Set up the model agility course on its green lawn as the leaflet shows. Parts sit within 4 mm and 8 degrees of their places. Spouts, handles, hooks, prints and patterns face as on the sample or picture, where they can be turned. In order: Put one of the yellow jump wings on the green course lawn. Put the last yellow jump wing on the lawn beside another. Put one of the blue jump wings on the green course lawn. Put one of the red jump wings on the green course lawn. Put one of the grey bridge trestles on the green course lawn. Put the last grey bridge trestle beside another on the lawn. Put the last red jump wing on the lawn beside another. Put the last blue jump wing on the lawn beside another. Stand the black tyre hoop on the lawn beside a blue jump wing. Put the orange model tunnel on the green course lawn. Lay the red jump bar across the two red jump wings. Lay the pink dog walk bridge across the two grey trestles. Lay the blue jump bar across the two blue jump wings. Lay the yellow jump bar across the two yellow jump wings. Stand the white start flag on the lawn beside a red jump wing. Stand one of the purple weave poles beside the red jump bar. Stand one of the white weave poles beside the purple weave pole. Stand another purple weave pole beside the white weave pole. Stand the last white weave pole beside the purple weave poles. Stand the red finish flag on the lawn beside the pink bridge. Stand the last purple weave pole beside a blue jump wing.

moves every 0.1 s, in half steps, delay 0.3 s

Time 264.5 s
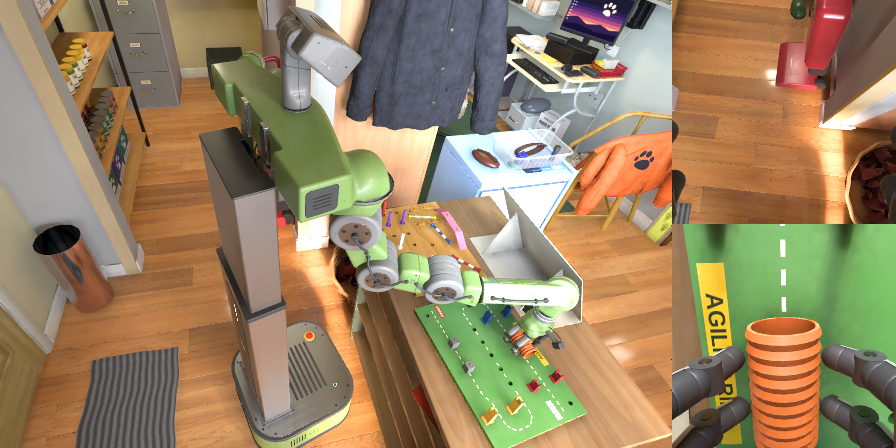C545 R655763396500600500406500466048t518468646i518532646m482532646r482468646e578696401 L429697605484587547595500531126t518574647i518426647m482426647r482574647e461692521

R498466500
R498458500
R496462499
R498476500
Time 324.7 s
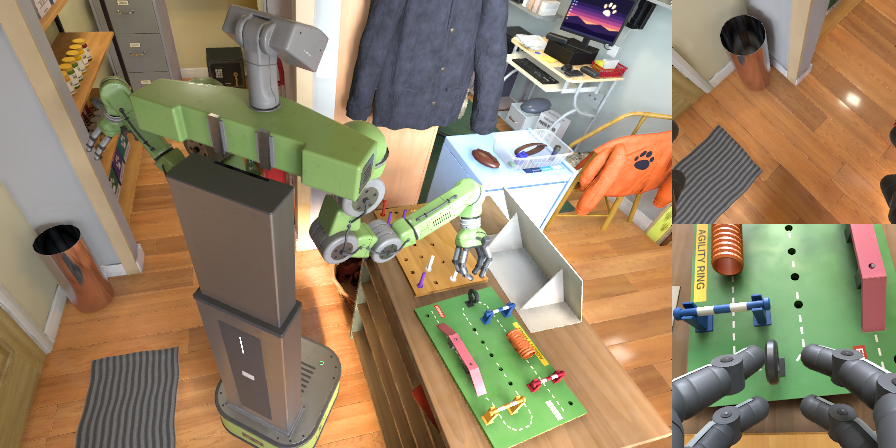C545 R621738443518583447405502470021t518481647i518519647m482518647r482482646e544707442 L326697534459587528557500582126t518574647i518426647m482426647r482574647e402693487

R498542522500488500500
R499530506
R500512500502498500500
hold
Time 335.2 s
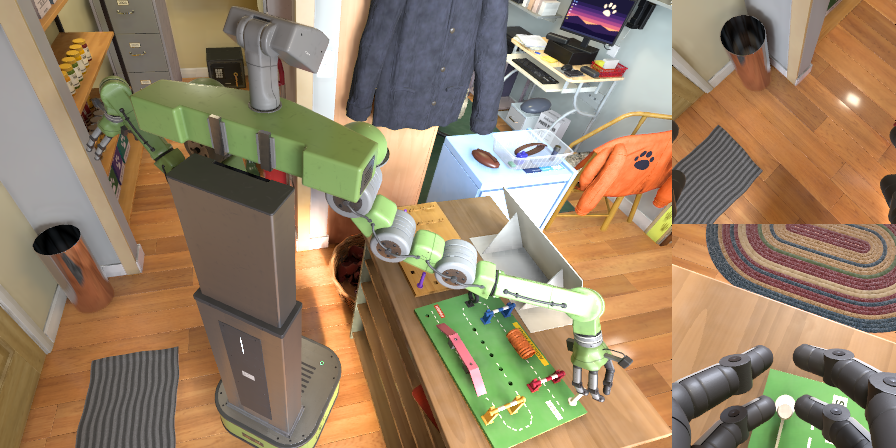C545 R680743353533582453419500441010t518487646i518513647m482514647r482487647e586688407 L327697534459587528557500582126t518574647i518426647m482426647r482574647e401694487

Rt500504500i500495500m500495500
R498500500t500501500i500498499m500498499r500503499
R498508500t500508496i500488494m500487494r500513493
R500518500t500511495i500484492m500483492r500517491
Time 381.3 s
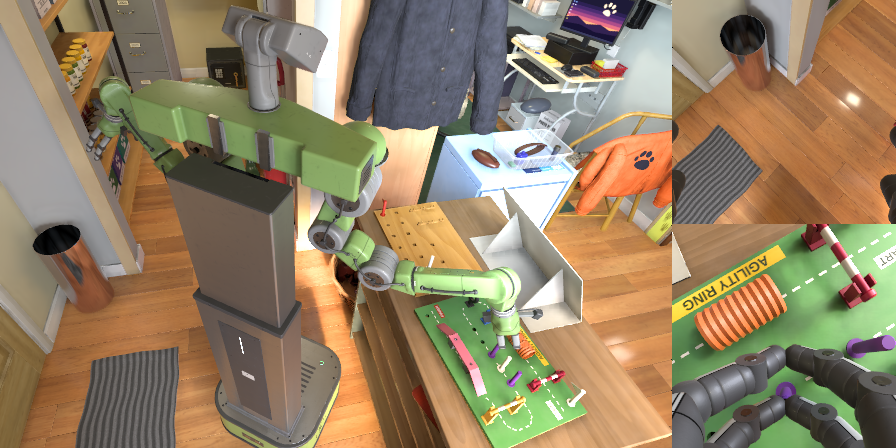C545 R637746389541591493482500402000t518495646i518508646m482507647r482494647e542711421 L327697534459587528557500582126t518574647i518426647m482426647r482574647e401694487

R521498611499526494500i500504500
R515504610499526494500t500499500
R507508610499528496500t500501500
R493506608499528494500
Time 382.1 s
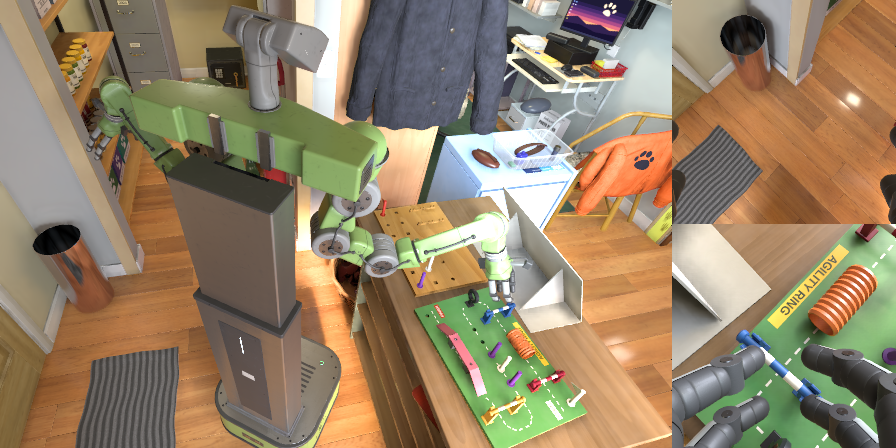C545 R641739426542588477453500412021t518481646i518519646m482518647r482482647e543710432 L327697534459587528557500582126t518574647i518426647m482426647r482574647e401694487

R430506582497530495500
R420508572496528497500
R413508565498528498500
R408508558498526498500
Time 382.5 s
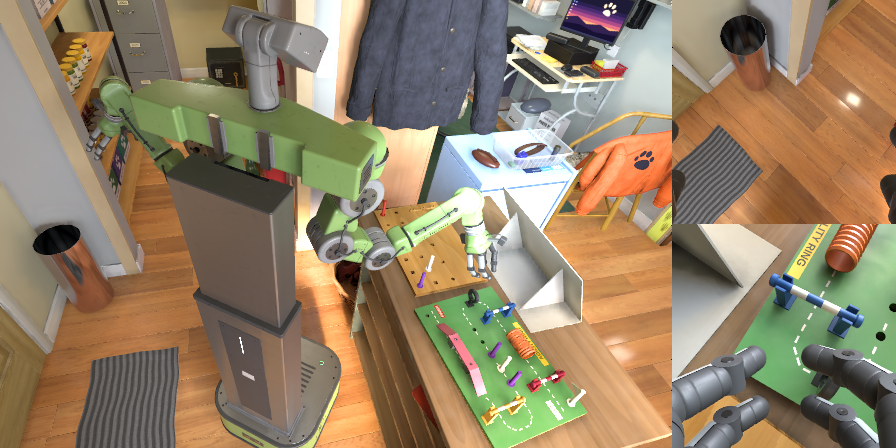C545 R631740447540585465434500425021t518482646i518519646m482518647r482482647e540711439 L326697534459587528557500582126t518574647i518426647m482426647r482574647e401694487

R407508552496526499500
R421514540496522499500
R447530526498514502500
R474532510500508502500
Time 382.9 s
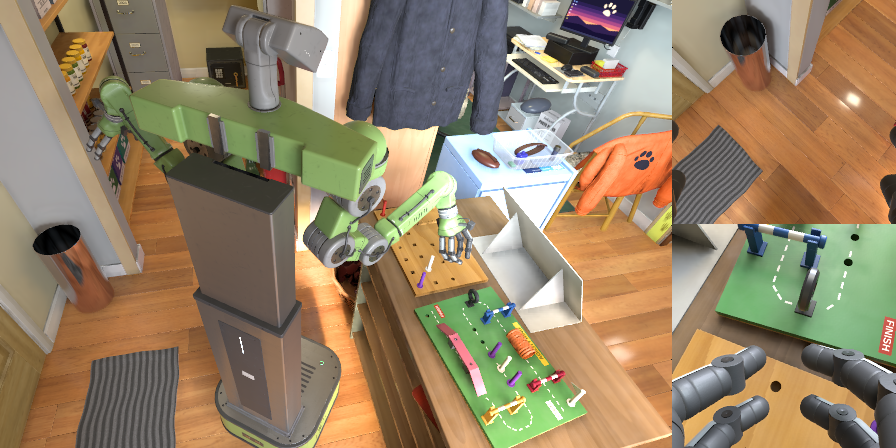C545 R613741461535583456421501439021t518482646i518519646m482518647r482482647e534710442 L326697534459587528557500582126t518574647i518426647m482426647r482574647e401694487

R492518501
hold
hold
hold
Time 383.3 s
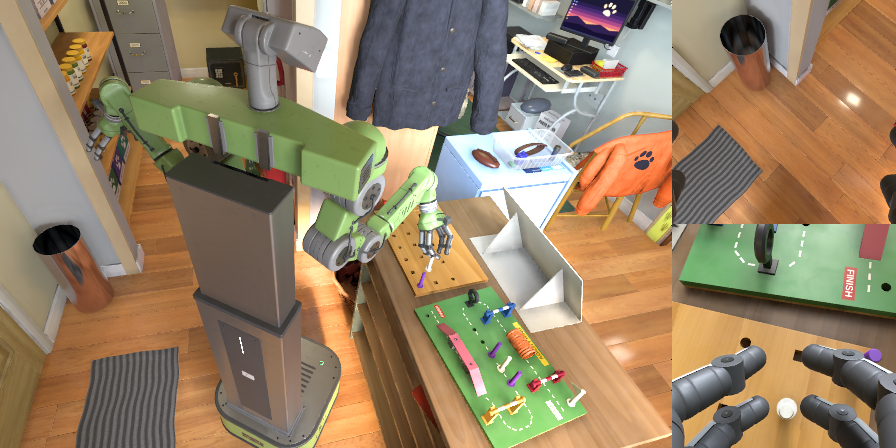C545 R601746467530581450414501449021t518482646i518519646m482518647r482482647e531709443 L326697534459587528557500582126t518574647i518426647m482426647r482574647e401694487

R500512500502500502500
R500524500
R500528500
R502524498
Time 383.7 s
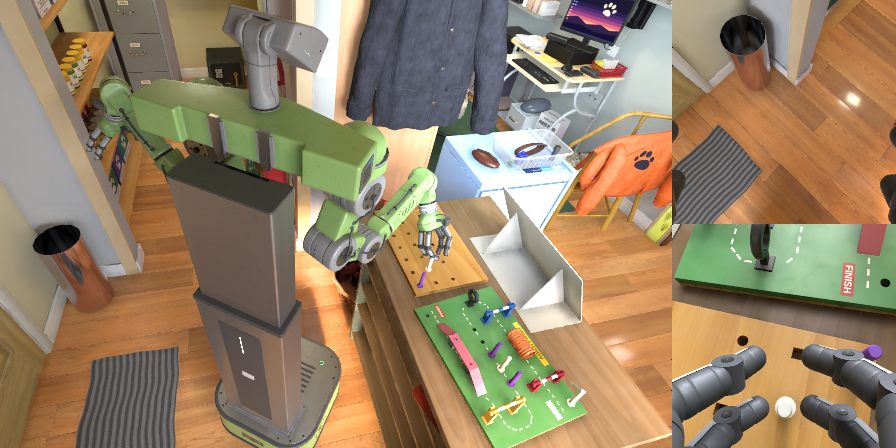C545 R601746467530582450414500449021t518482646i518519646m482518647r482482647e531709442 L326697534459587528557500582126t518574647i518426647m482426647r482574647e401694487

R500516498
hold
hold
Rt500502500i500497500m500497500r500503500
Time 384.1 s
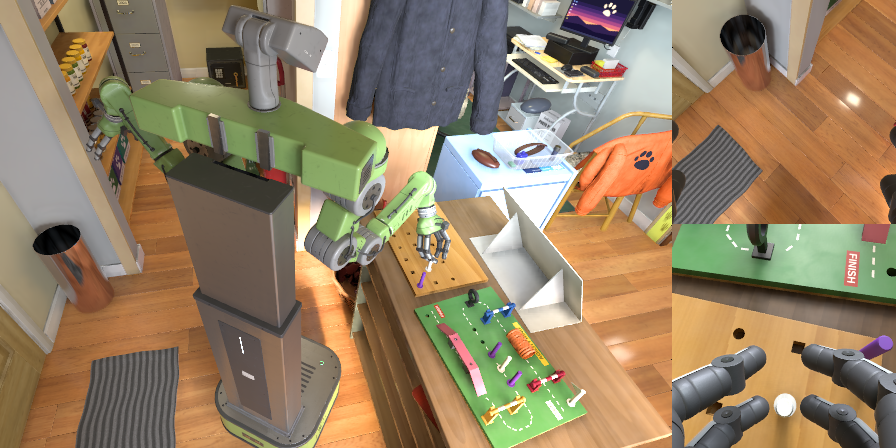C545 R601752468529582451414500449021t518482646i518519646m482518647r482482647e531712442 L326697534459587528557500582126t518574647i518426647m482426647r482574647e401694487

Rt500504500i500495500m500495500r500506500
Rt500504500m500495500
Rt500504500i500495500m500495500r500506500
Rt500504500i500495500m500495500r500506500
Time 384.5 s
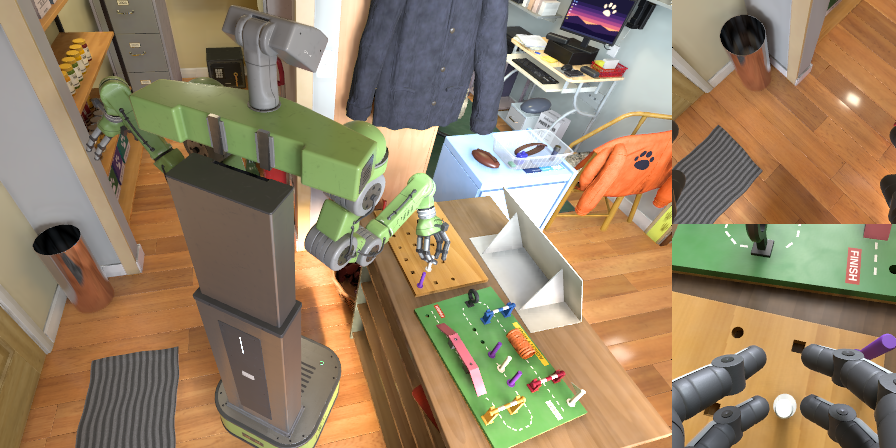C545 R601752468529582451414500449020t518482646i518518646m482518647r482482647e531712442 L326697534459587528557500582126t518574647i518426647m482426647r482574647e401694487

Rt500504500i500495500m500499499r500501499
Rt500504500i500495500m500500499
Rt500504500i500495500r500500499
Rt500504500i500495500
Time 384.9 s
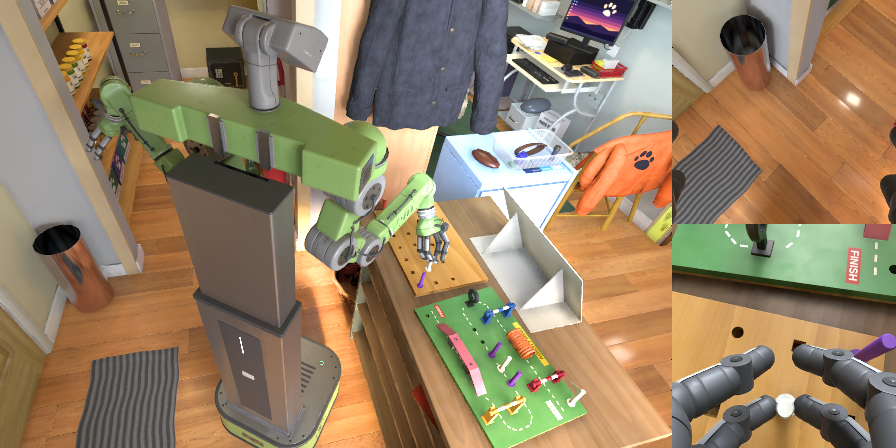C545 R601752468529582451414500449009t518488646i518513647m482513647r482488648e531712442 L326697534459587528557500582126t518574647i518426647m482426647r482574647e401694487

Rt500504500i500496500
Rt500501499i500497498m500496498r500504498
Rt500504498i500492496m500491497r500509497
Rt500502498i500495497m500495498r500505498
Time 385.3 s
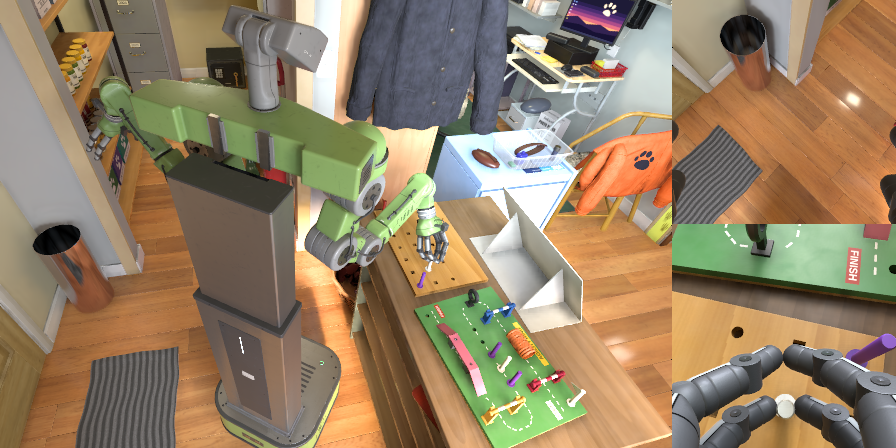C545 R601752468529582451414500449000t518493646i518507647m482514647r482487647e531712442 L326697534459587528557500582126t518574647i518426647m482426647r482574647e401694487

Rt500502499i500496498
hold
R500496498
R500482498
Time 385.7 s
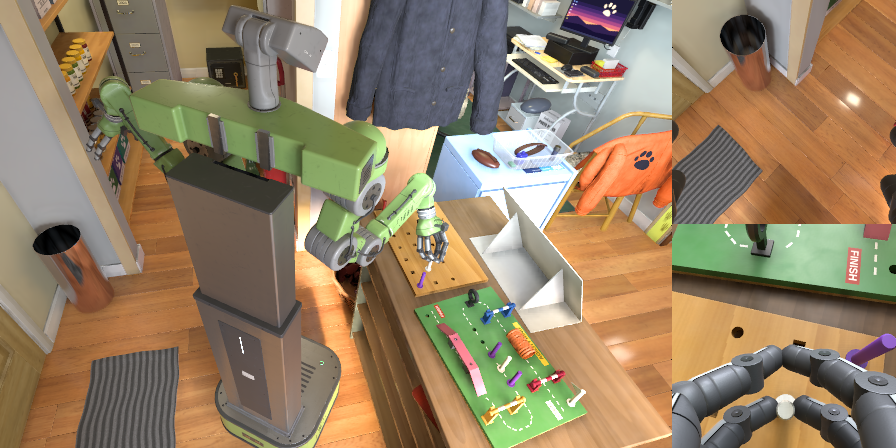C545 R601752468529582451414500449000t518493646i518506646m482513646r482489646e531712442 L326697534459587528557500582126t518574647i518426647m482426647r482574647e401694487

R500462498
R502434498
R503414496
R511404492
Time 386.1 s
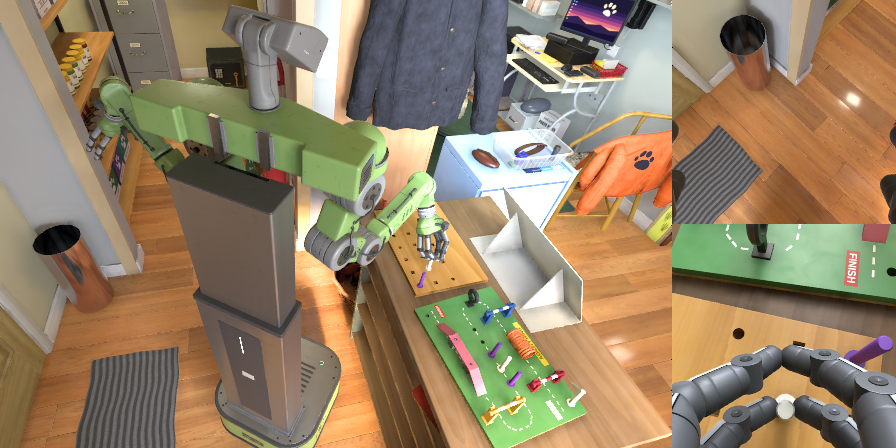C545 R601750468529582451414500449000t518493646i518506646m482513646r482488646e531712442 L326697534459587528557500582126t518574647i518426647m482426647r482574647e401694487

R527406486500500502500
R555428472
R579456460500498500500
R591480450e547502508
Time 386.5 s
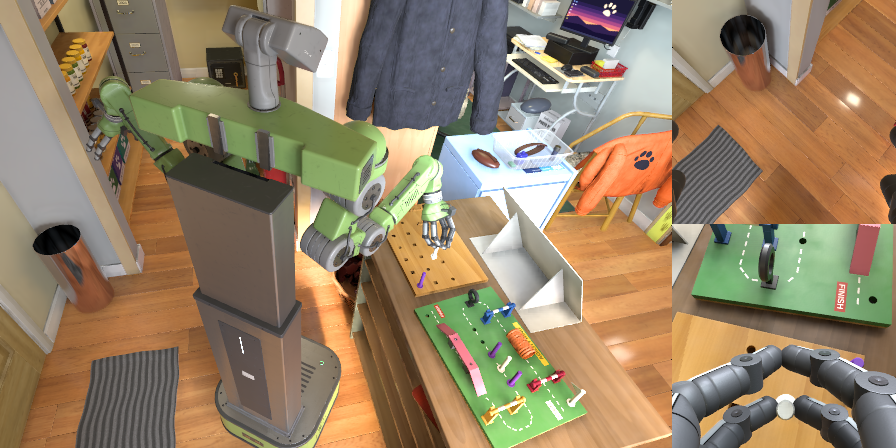C545 R602732467529582451414500449000t518493646i518506646m482513646r482488646e532702443 L326697534459587528557500582126t518574647i518426647m482426647r482574647e401694487

R592492444500496498500e544504503
R585496435
R577496425500496498500
R566494415
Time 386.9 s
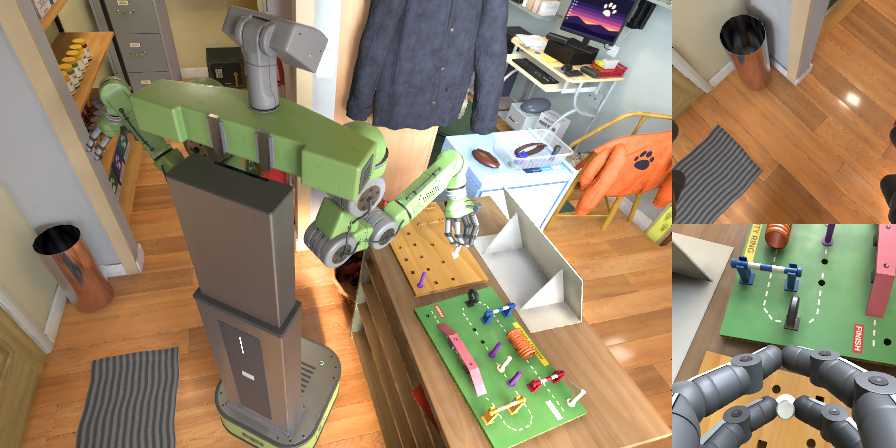C545 R618724459529583451414499448000t518493646i518506646m482513646r482488646e540697446 L326697534459587528557500582126t518574647i518426647m482426647r482574647e401694487

R553496407498496498500
R537498398498496498500
R521498394500496498500
R503496391500496498500
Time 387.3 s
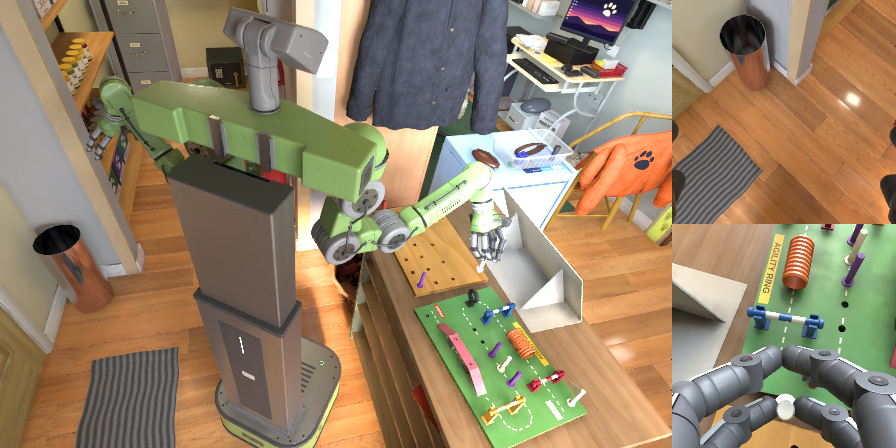C545 R634723443530583452415499447000t518493646i518506646m482513646r482488646e549698444 L327697534459587528557500582126t518574647i518426647m482426647r482574647e401694487

R491496391
R478498395498498498500
R472504398
R470528410498498500500
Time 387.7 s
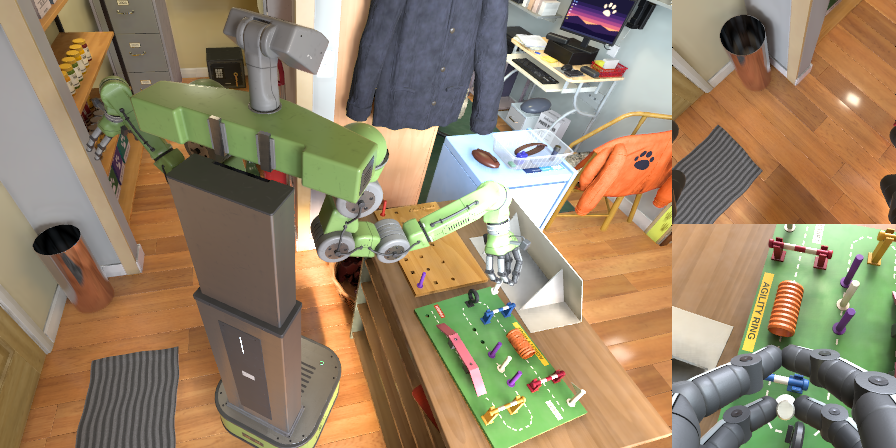C545 R637722421531582453417500444000t518493646i518506646m482513646r482488646e549701437 L327697534459587528557500582126t518574647i518426647m482426647r482574647e401694487

R475558427
R485584455
R493594481500500500500
R499582496
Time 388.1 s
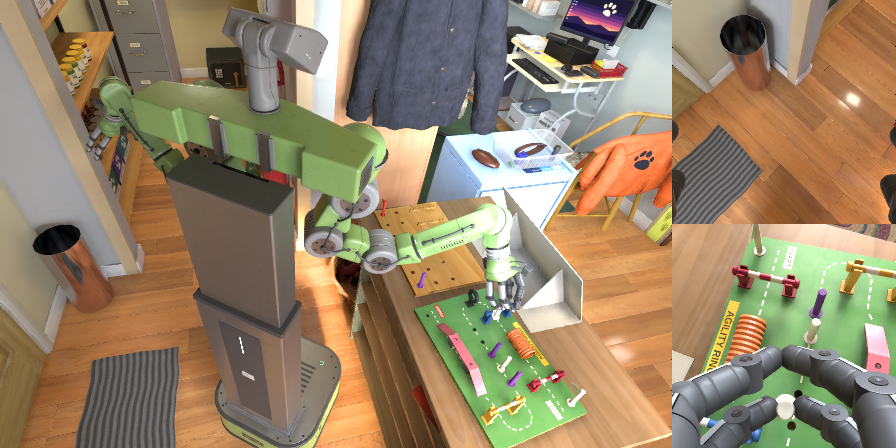C545 R632726401533582453418500443000t518493646i518506646m482513646r482488646e542705430 L326697534459587528557500582126t518574647i518426647m482426647r482574647e401694487

R500562500
R500532500
hold
hold
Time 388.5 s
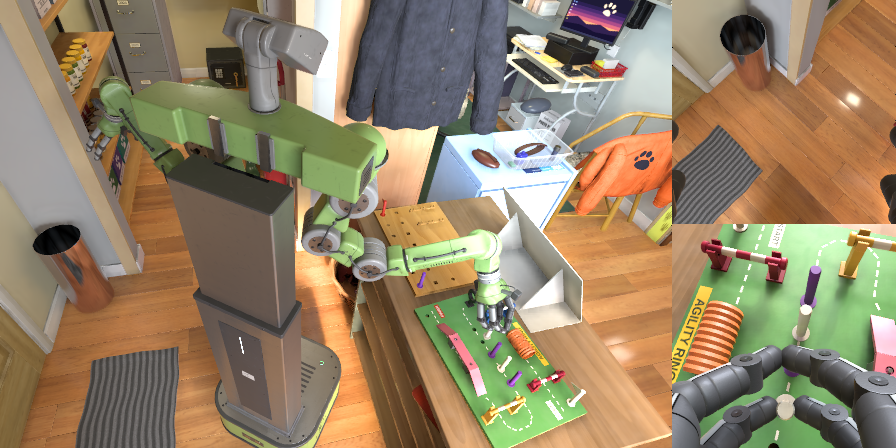C545 R631744397533582453418500443000t518493646i518506646m482513646r482488646e536712429 L326697534459587528557500582126t518574647i518426647m482426647r482574647e401694487

R500500500
R500500500
hold
R500500500
hold
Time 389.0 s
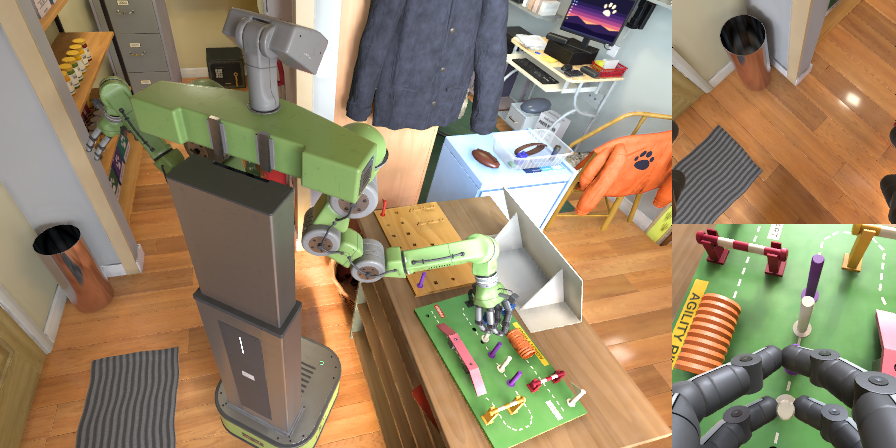C545 R630746397533582453418500443000t518493646i518506646m482513646r482488646e535714429 L326697534459587528557500582126t518574647i518426647m482426647r482574647e401694487

hold
R502506502t500502499i500497499
R504512503500500502500
R502516502
R500518500i500496498
hold
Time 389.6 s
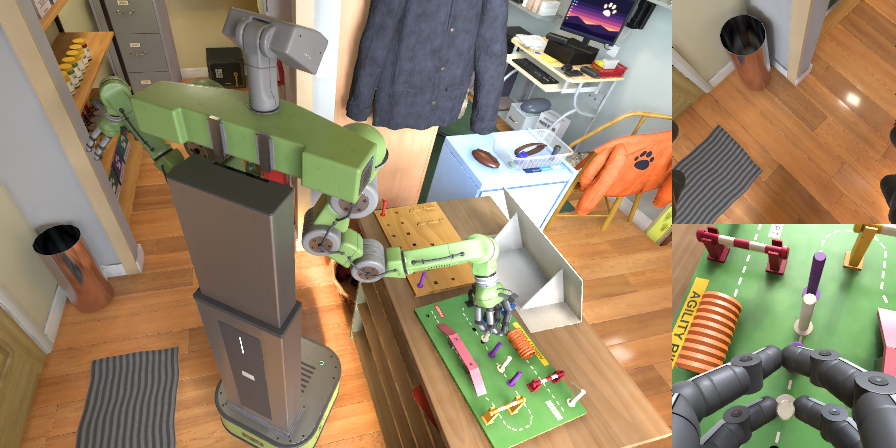C545 R631747398533582453418500443000t518493646i518506646m482513646r482488646e535714429 L326697534459587528557500582126t518574647i518426647m482426647r482574647e401694487

hold
hold
hold
Rt500499499i500500499m500498499r500502499
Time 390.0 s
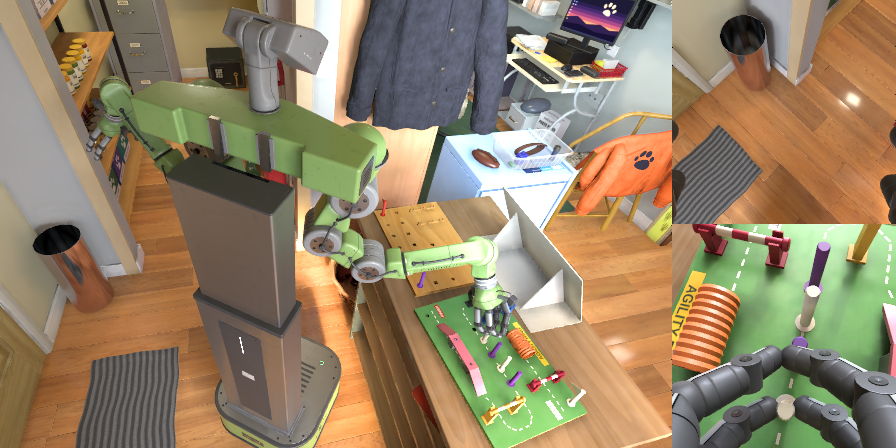C545 R631750398532582453418499443000t518493646i518506646m482513646r482488646e536714429 L326697534459587528557500582126t518574647i518426647m482426647r482574647e401694487

Rt500494500i500507500m500502500r500498500
Rt500491501i500511501m500504501r500495501
Ri500510501m500504501r500495501
hold
Rr500498500
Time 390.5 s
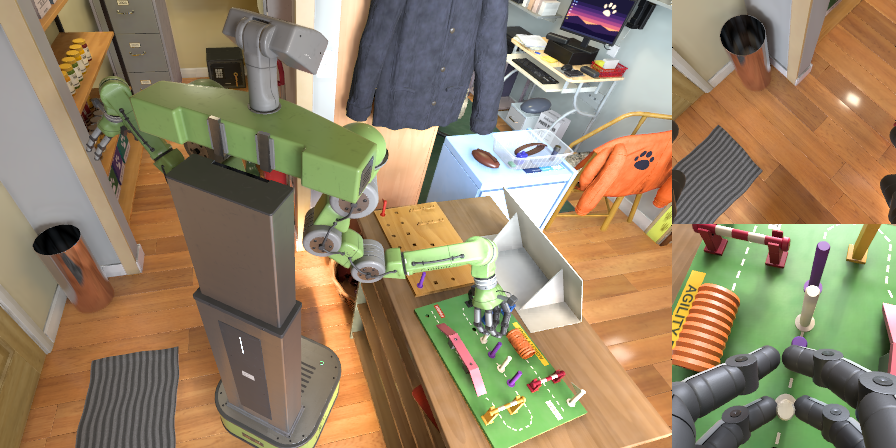C545 R631750398532582453418499443004t518489646i518509646m482514646r482487646e536714429 L326697534459587528557500582126t518574647i518426647m482426647r482574647e401694487

Rt500499500
hold
R500490498
R500478500
R500472500
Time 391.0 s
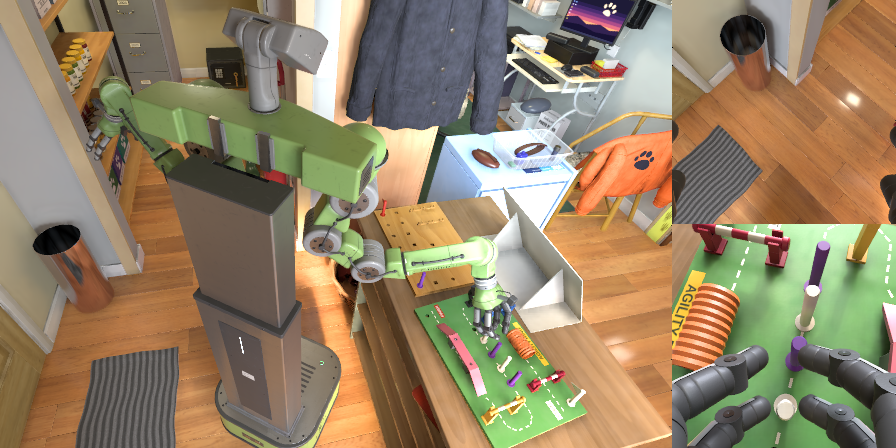C545 R631750398532582453418499443018t518483647i518517647m482517647r482483647e535714429 L326697534459587528557500582126t518574647i518426647m482426647r482574647e401694487

R500474498
R498484498
R500494498
hold
